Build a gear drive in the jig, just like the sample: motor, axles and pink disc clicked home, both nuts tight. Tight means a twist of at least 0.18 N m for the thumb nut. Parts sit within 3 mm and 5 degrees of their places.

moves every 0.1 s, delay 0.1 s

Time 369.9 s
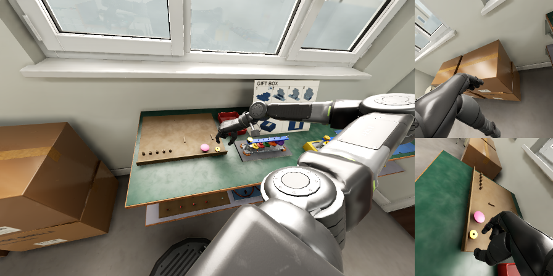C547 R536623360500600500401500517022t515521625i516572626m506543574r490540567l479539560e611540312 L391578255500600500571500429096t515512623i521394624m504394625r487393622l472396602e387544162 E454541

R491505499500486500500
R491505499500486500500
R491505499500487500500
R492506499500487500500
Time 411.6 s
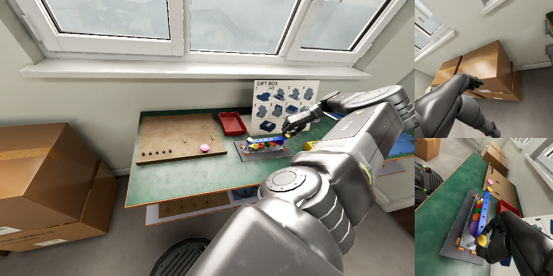C547 R618616372500600499400500498011t515528624i516564625m506544572r490540564l479539558e608537314 L391578255500600500571500429096t515512623i521394624m504394625r487393622l472396602e387544161 E454541

R499498499501552500500t502511497m500500497l501500498
R499498500500552500500m500500497r500500497l500500498
R498498500500551500500
R498498500500551500500t504510498m500500497r500500497l500500498
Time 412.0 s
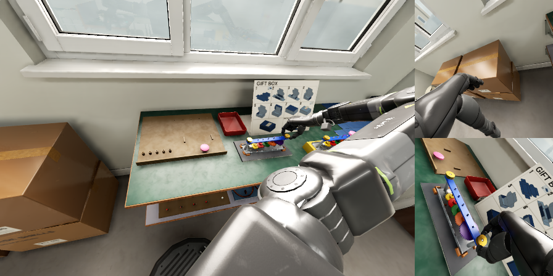C546 R618616372500600499434500575010t514529624i516564625m506544568r490540560l479540554e611522301 L391578255499600500571500429096t515512623i521394624m504394625r487393622l472396602e387544162 E454541

R498498500501552499500
R498498500501551499500m500500497r500501498l500501498
R498498501500552499500
R498498501500551500500
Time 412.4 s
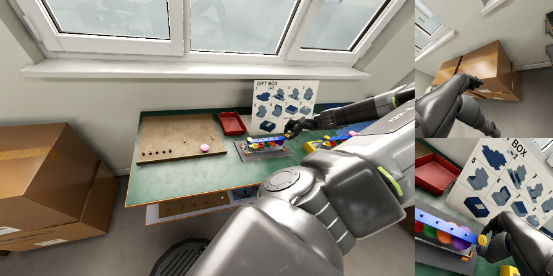C546 R618616372500600500493500600010t514529624i516564625m506544565r491540558l479540553e606511297 L391578255499600500571500429096t515512623i521394624m504394625r487393622l472396602e387544162 E454541

R498499501500552499500t503510497m500501499r499501499l500501499e465484533
R499499501500552499500
R499499501500551499500
R499498501500551500500r500502499
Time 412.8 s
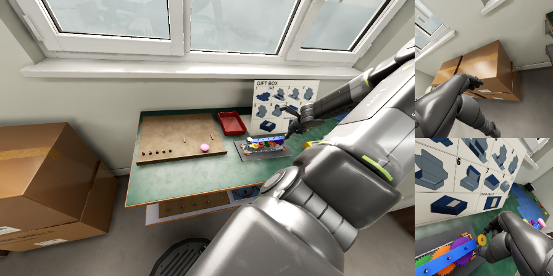C547 R618616372500600500570500571011t515529624i516565625m506545563r490542556l478541551e594504309 L391577255499600500571500429096t515512623i521394624m504394625r487393622l472396602e387544162 E454541

R499499501500551500500
R499499501500551500500
R499499501499552500500
R499499501499552501500
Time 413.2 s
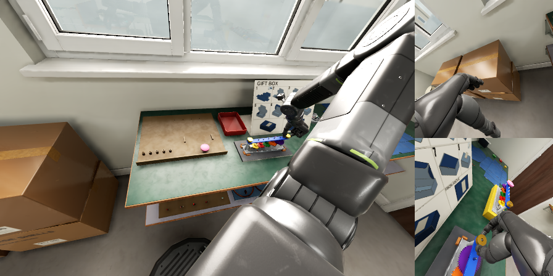C547 R618616372500600501600500505011t515529624i516564625m506545563r490543556l478542551e588508319 L391577255499600500571500429096t515512623i521394624m504394625r487393622l472396602e387544162 E454541

R499499501500552500500
R499499501500548500500
R499498500500531500500
hold
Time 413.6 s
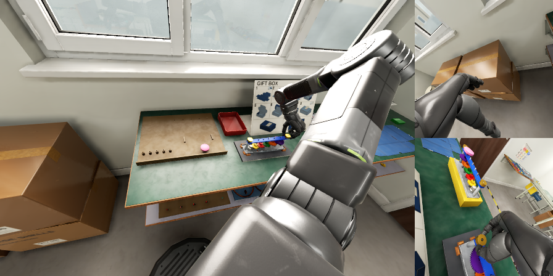C547 R618616371501600500582499443011t515529624i516565625m506545563r490543556l478542551e590520326 L391577255499600500571500429096t515512623i521394624m504394625r487393622l472396602e387544161 E454541

hold
hold
R500499500
hold
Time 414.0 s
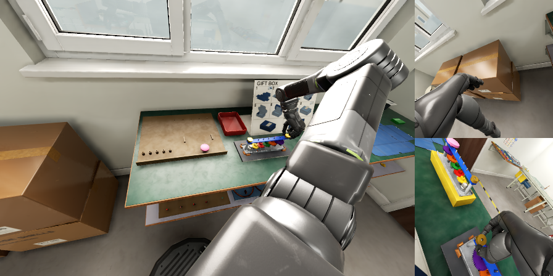C547 R618616372500600500570500429011t516529624i516565625m506545563r490543556l478542551e590522327 L391577255500600500571500429096t515512623i521394624m504394625r487393622l472396602e387544161 E454541

hold
R501498500
hold
R500498500500501500500
hold
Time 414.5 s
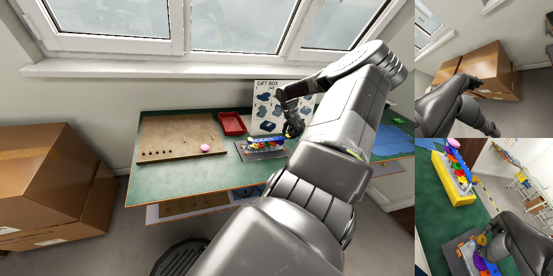C547 R618616372500600500570500429011t515529624i516565625m506545563r490543556l478542551e590523327 L391577255500600500571500429096t515512623i521394624m504394625r487393622l472396602e387544161 E454541

hold
R500498499501498500500t501505499i500495499
R500498499501493500500t501500500i500500501
R500496500500474500500t500499500i500501500
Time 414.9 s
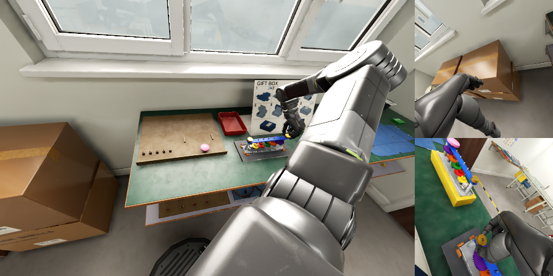C547 R618616372500600500570500429011t515529624i516565625m506545563r490543556l478542551e590523327 L391577255500600500571500429096t515512623i521394624m504394625r487393622l472396602e387544161 E454541

R500495500500455500500t500498500i500501500e493468487
R500493499500444500500i500501499e492462481
R499493498500442500500t500499500e494466479
R499496499500442500500
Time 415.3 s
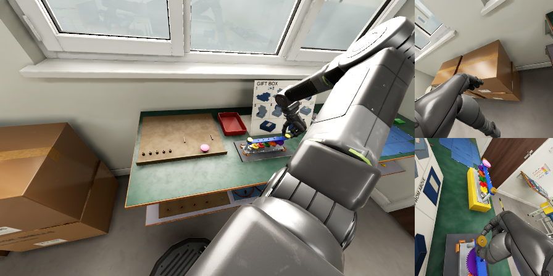C547 R619615372500600500597500476014t515527624i515567625m506545563r490543556l478542551e588512322 L391578255499600500571500429096t515512623i521394624m504394625r487393622l472396602e387544161 E454541

R499498500500443500500
R499499499500443500500t500498500m500499505r500499502l500499501
R499499498500444501500i500501500m500499506r500497503l501497503
R499499499500444501500r500497503
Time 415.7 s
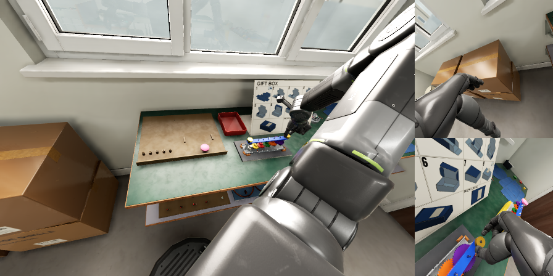C547 R619614372500600500582500557015t515526624i515567625m506544564r490543556l478541551e589502313 L391578255500600500571500429096t515512623i521394624m504394625r487393622l472396602e387544162 E454541

R499499499501444501500r500499506l500499504
R499500499501443500500m500500502r500500505l500500503
R500500500501442500500m500500502r500500504
R500499501500442500500i500501500m500500502r500500502l501500502
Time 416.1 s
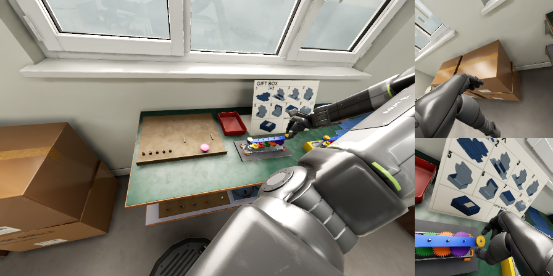C546 R618614372500600500514500599017t515525624i515569625m506544569r490540562l478539555e604507299 L391577255500600500571500429096t515512623i521394624m504394625r487393622l472396602e387544162 E454541

R500499500500443500500m500500502r500500502
R499499500500443500500m500500502r500500502l500500502
R499499500500442501500m500500502r500500502l500500502
R499500500500442501500m500500502
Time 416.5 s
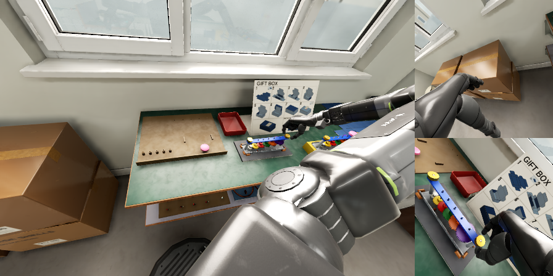C547 R618614372501600500435501576017t515525624i515570625m506543571r490540565l479539557e610520300 L391577255500600500571500429096t515512623i521394624m504394625r487393622l472396602e387544162 E454541

R498502500500442501500m500500502l500500502
R498503501500443500500m500500502
R498503501499446500500
R498502499499465500500
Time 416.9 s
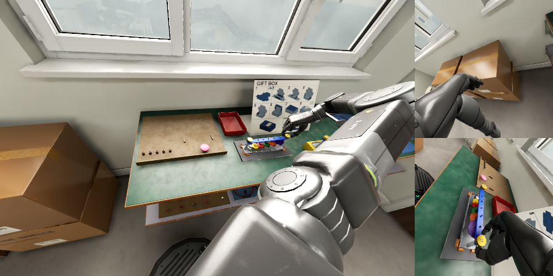C547 R618615372500600501400500501017t515525624i515570625m506543574r490540566l478539560e608537315 L391577255499600500571500429096t515512623i521394624m504394625r487393622l472396602e387544161 E454541

R498501499499485500500
hold
hold
hold
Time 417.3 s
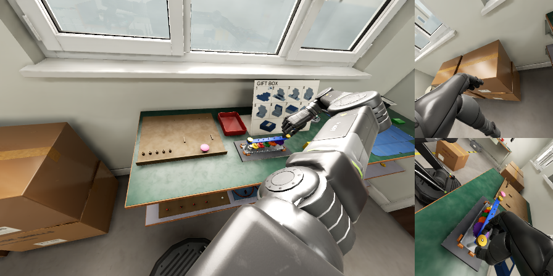C547 R618616372500600500405500469017t515525624i515570625m506543574r490540566l478539560e604545321 L391578255499600500571500429096t515512623i521394624m504394625r487393622l472396602e387544161 E454541

hold
R498499500
R497498499
R498498499
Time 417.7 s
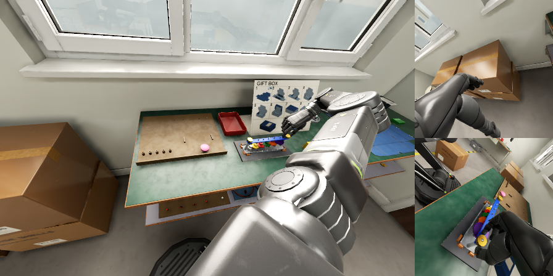C547 R618616372500600500405500469017t515525624i515570625m506543574r490540566l478539560e604545321 L391578255499600500571500429096t515512623i521394624m504394625r487393622l472396602e387544161 E454541

hold
hold
R500499500500501500500t500501500
R501498499500502500500t500504500i500497500
R500498499501503500500
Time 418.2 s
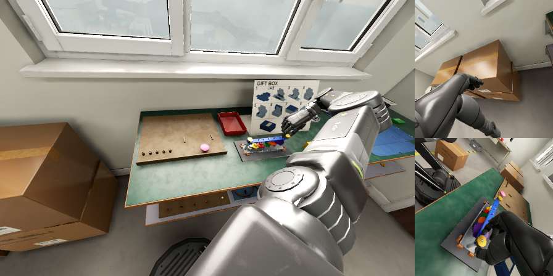C547 R618616372500600500405500470017t515525624i515570625m506543574r490540566l478539560e604545321 L391578255499600500571500429096t515512623i521394624m504394625r487393622l472396602e387544161 E454541

R499498499501503500500t500504500
R499499499500503500500i500497500
R499499500500506500500t500499500
R499499500500521500500i500497500
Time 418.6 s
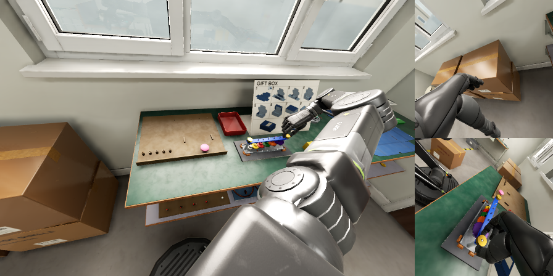C547 R618616372500600500404500473013t515528624i516567625m506543574r490540566l478539560e605544320 L391577255499600500571500429096t515512623i521394624m504394625r487393622l472396602e387544161 E454541

R499498500500538500500t500504499i500499499l501500499
R499498499500548500500t501509498i501495499m500500498r500500498l501501498e516465467
R500498499500550500500t501513497i501491498m500500497r500500497l501500497
R499498499501550500500m500500497
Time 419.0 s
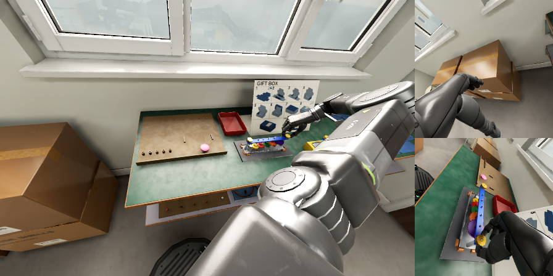C547 R618616372500600500401500512012t515527624i516566625m506543574r490540566l479539560e609534311 L391578255500600500571500429096t515512623i521394624m504394625r487393622l472396602e387544161 E454541

R499498499501546500500t503511498m500500497r500500497l501500497
R498498499500530500500m500500497r500500497
R498498499500511500500i501491497m500500497l500500498
Rm500500497r500500497l500500498
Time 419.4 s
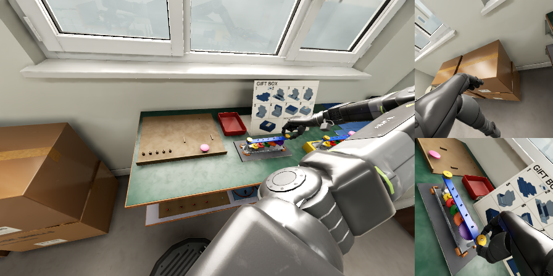C546 R618616372500600500431500573010t513529624i516565625m507543570r490540562l480539556e611522301 L391578255499600500571500429096t515512623i521394624m504394625r487393622l472396602e387544162 E454541

R498499500
Rt503508498i500493498m500500498
Rt501503500i500498500m500500501r500500501
Rt500499500i500501500l500500501
Rt500499500i500501500
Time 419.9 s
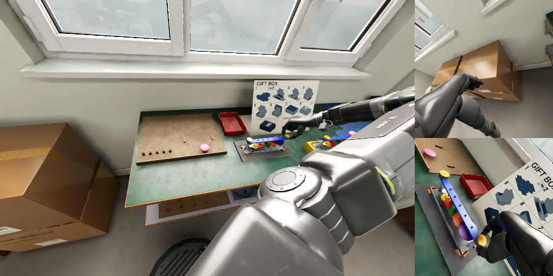C546 R618616372500600500433500574011t513528625i515565625m507543567r491540560l479539554e611521301 L391578255499600500571500429096t515512623i521394624m504394625r487393622l472396602e387544162 E454541

Rt500498500i500502500
Rt500498500i500502500
Rt501493499i500506500m500500501r500500501l500500501
Rt502493499i500507500m500500502r500500502l500500502
Rt502494500m500500505r499501503l500500504
Rr499501503
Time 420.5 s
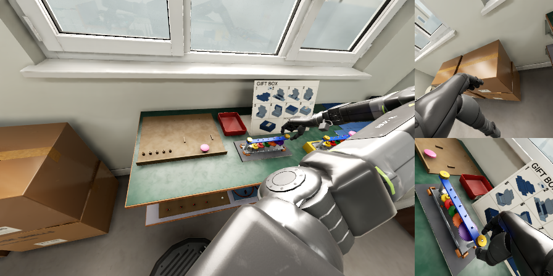C546 R618616372500600500433500574019t513523624i515570625m507543569r491540561l479539555e611522301 L391578255499600500571500429096t515512623i521394624m504394625r487393622l472396602e387544162 E454541

R500498500r500500502
R500495500m499500502r500500502l500500501
R499492500
R499493500m500500501
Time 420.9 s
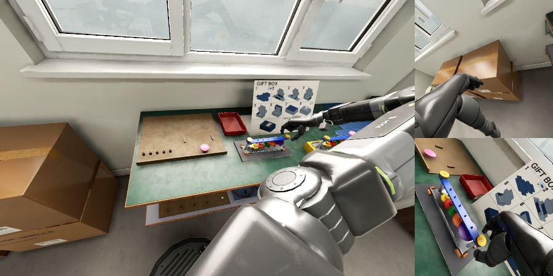C546 R618615372500600500433500574025t515519624i515574625m506543573r490541565l478539559e611521301 L391578255499600500571500429096t515512623i521394624m504394625r487393622l472396602e387544162 E454541

Rl501500501
hold
hold
hold
R498498499
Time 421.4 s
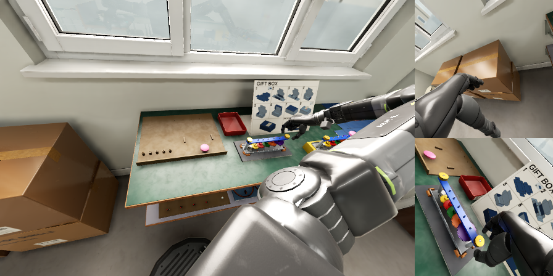C546 R618614372500600500433500574025t515519624i516574625m506543574r490541566l479539560e611521300 L391578255499600500571500429096t515512623i521394624m504394625r487393622l472396602e387544162 E454541

R499498499
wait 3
Ri500502501m500500501
Rt500493501i501510502m499501511
Rt500482502i504521502m498511532
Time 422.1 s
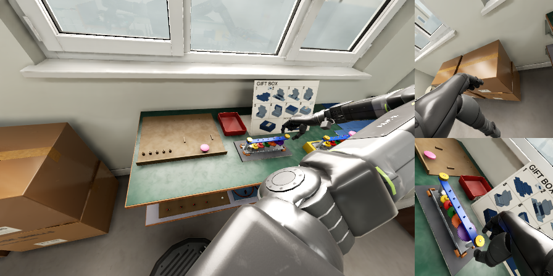C546 R618614372500600500433500574025t515519624i516574625m506543574r490541566l479539560e611520300 L391578255499600500571500429096t515512623i521394624m504394625r487393622l472396602e387544162 E454541

Rt500475500i506523500m499540547
Rt501476497i506519497m501559538
Ri505511497m502545518
Rt500493498m501526502
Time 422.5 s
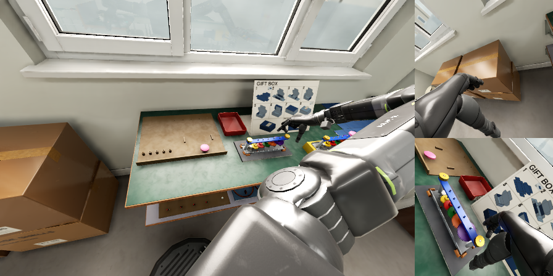C546 R618614372500600500433500574079t515495625i521599626m505578623r490541566l479539560e611520300 L391578255499600500571500429096t515512623i521394624m504394625r487393622l472396602e387544162 E454541

Rm500511499
hold
Rt500505501i500496500m500492500
R499499499500499500500t500511501i500490500m500488500
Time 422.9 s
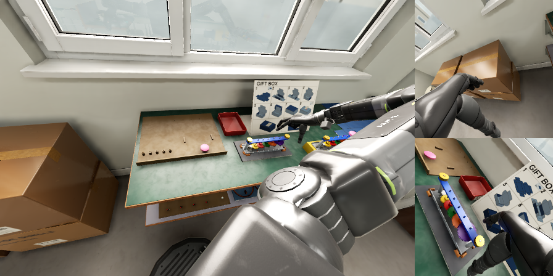C546 R618614372500600500433500574096t515488623i524603625m506604625r490541566l479539560e611520300 L391578255499600500571500429096t515512623i521394624m504394625r487393622l472396602e387544162 E454541

R499499499500498499500t500512501i500491500m500488500
R499499500500497499500t500513500m500489500
R499499500500497500500t500512500i500493499m500488500
Rt500512500i500490500m500488500
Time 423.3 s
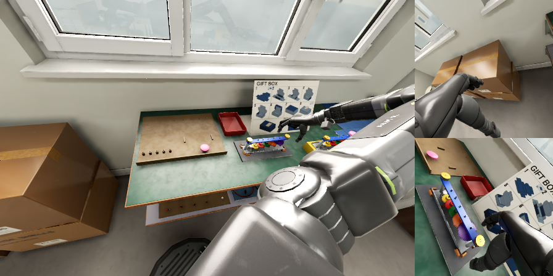C546 R618614372501600500431500572076t515501624i523592626m506591625r490541566l479539560e611520301 L391578255499600500571500429096t515512623i521394624m504394625r487393622l472396602e387544162 E454541

R499499500500498500500t500513500i500489500m500488500
R499499500500497500500t500511500i500489500m500488500
R499500500t500510500i500489500m500490500
R499500500500498500500t500508500i500489500m500495500
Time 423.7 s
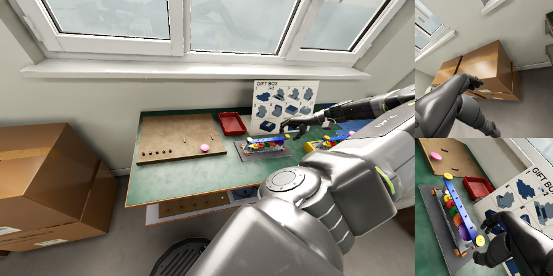C546 R618614372500600500428500569047t515516624i523580626m506576625r490541566l479539560e611521301 L391578255499600500571500429096t515512623i521394624m504394625r487393622l472396602e387544162 E454541

R499500500500498500500t500502500i500494500m500497500
R499500500500498500500t500503500i500496500
R499500499500498500500t500503499i500497499m500497499
R499500499501498500500t501511497i500494498m500494498r500500498l500500498
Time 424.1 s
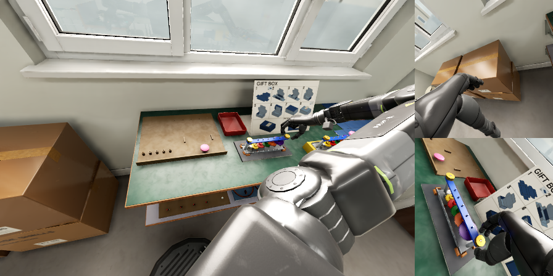C546 R618615372500600500426500567033t515522624i523570626m506570625r490541566l479539560e611522302 L391578255499600500571500429096t515512623i521394624m504394625r487393622l472396602e387544162 E454541

R499500500501498500500t500501500i500499500m500499500r500499500l500500499
R499501500500497500500i500502501m500502501l500500501
R499501500t499495502l500500501
R499501500500498499500r500500501
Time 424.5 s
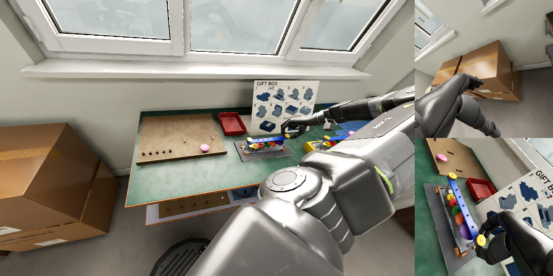C546 R618615372500600501424499565027t515526624i523568625m506567625r490540565l479539559e611523302 L391578255499600500571500429096t515512623i521394624m504394625r487393622l472396602e387544162 E454541

R500500500500498499500t500499500
Rt500501500
hold
R499499499
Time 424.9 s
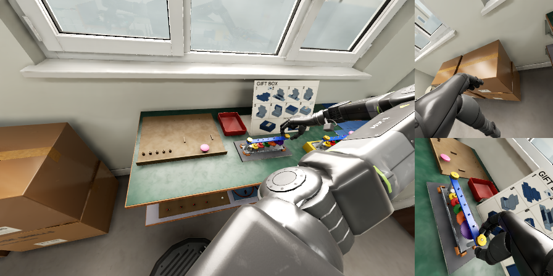C546 R618616372500600500422500563030t515524625i523569626m506569625r490540566l479539560e611524303 L391578255499600500571500429096t515512623i521394624m504394625r487393622l472396602e387544162 E454541

hold
Rt500506500i500494500m500495500
hold
Rt500506500i500494500m500495500
R499499500500501500500t500501500i500498500m500495500
Rt500503499i500497499m500499499
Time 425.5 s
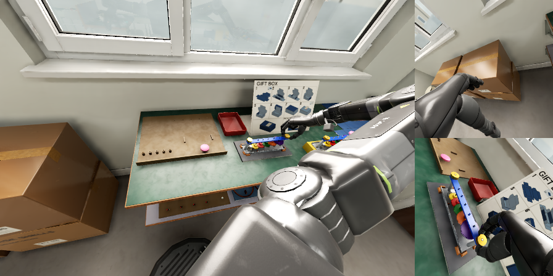C546 R618616372500600500422500563021t515529625i524565626m506565626r490540566l479539560e611524303 L391578255499600500571500429096t515512623i521394624m504394625r487393622l472396602e387544162 E454541

Rt501515495i499492497m500495497r500500499l500500499
R500499499500504500500t503526490i498487495m500490495r500500497l501500497
R499499500500511500500t503529489i498485495m500488495
R499498500500517500500t503528489m500488495r500500497
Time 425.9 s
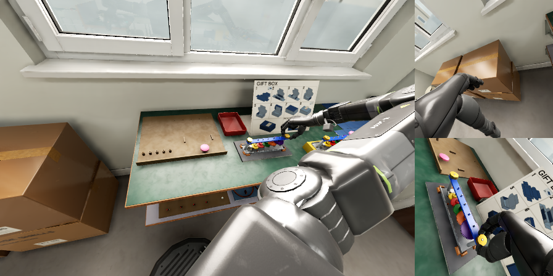C547 R618616372500600500424500565018t515531624i524563625m506563625r490540565l479539559e611524302 L391578255499600500571500429096t515512623i521394624m504394625r487393622l472396602e387544162 E454541

R499498500500518500500i497484495m499487495r500500497l501500497
R499498500500518500500t505528489
R499498499500518500500r500500497
R499498499500518499500r500500497l500500498
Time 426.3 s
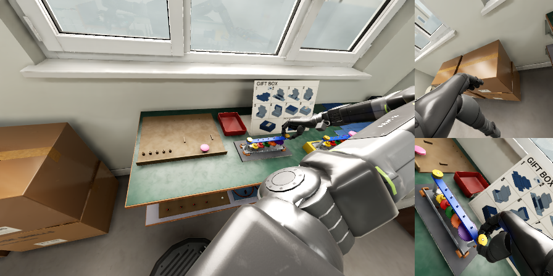C546 R618616372500600500440500580017t513531624i524562625m506563625r490540562l479539555e610519300 L391578255499600500571500429096t515512623i521394624m504394625r487393622l472396602e387544162 E454541

R499498500500518499500
R499498500500516500500
R499498500500513500500t507529488r500501498l500501498
R499498499500511500500
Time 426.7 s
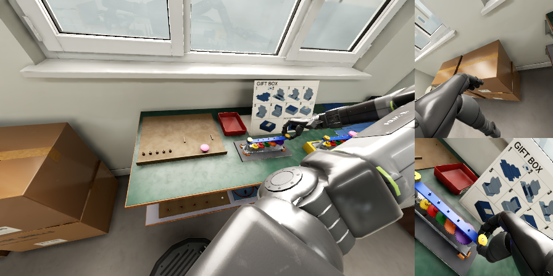C546 R618616372500600500465500594017t513531624i524562626m505563625r490540558l479539553e609515298 L391578255499600500571500429096t515512623i521394624m504394625r487393622l472396602e387544162 E454541

R499498499500510500500
R499498500500509499500m500487494r499502499l500501499
R499498500500509499500t507531487i497483494m500486494
R499498500500509500500l500501500
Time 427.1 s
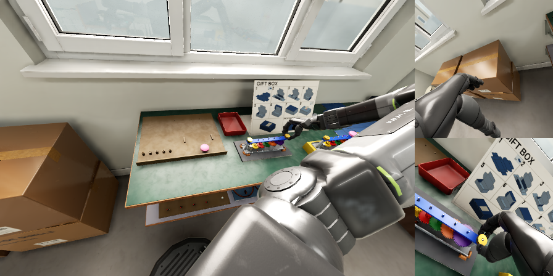C546 R618616372500600500479500598017t514531624i524563626m505563625r490541557l479540551e608513297 L391578255499600500571500429096t515512623i521394624m504394625r487393622l472396602e387544162 E454541

R499499499500510500500r500502499l500501500
R499499499500508500500
hold
hold
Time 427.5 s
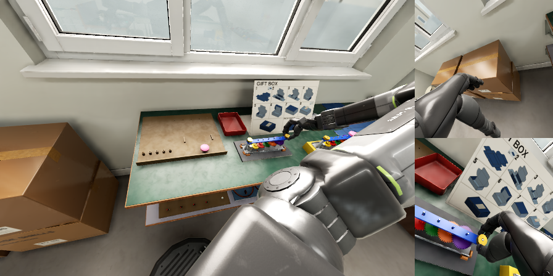C546 R618616372500600500492500600017t514531624i523563626m506563625r490543556l478542551e607511297 L391578255499600500571500429096t515512623i521394624m504394625r487393622l472396602e387544162 E454541

hold
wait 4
R499498500500505500500
R499498500500509500500
R499498500500511499500
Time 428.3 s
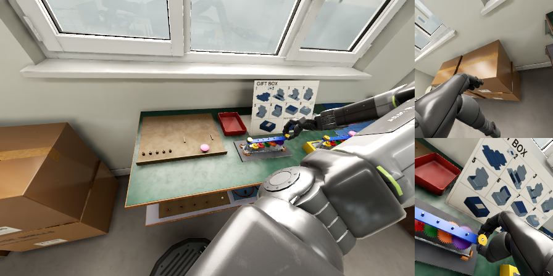C546 R618616372500600500495500600017t514531624i523562626m506563625r490543556l478542551e607511297 L391578255499600500571500429096t515512623i521394624m504394625r487393622l472396602e387544162 E454541

R499498500500511499500
R499499500500511500500
R499498500500511500500t509531486i498483493
R499498499500511500500
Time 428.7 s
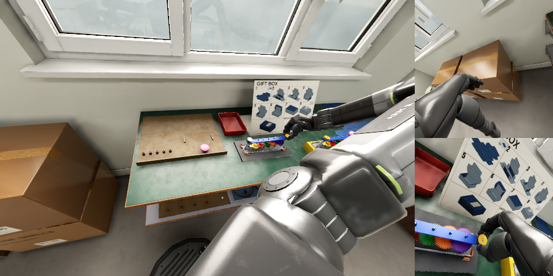C546 R618616372500600500508500600017t513531624i523562626m506563625r490543556l478542551e606510298 L391578255499600500571500429096t515512623i521394624m504394625r487393622l472396602e387544162 E454541

R499499499500510500500
R499499500500510500500
R499498500500510499500
R499498500500507499500
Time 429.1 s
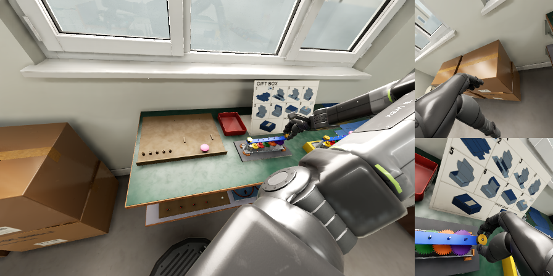C546 R618616372500600500525500597016t513532624i525562625m506563625r490543556l478542551e604508299 L391578255499600500571500429096t515512623i521394624m504394625r487393622l472396602e387544162 E454541

hold
Rt511531487m499485493
hold
hold
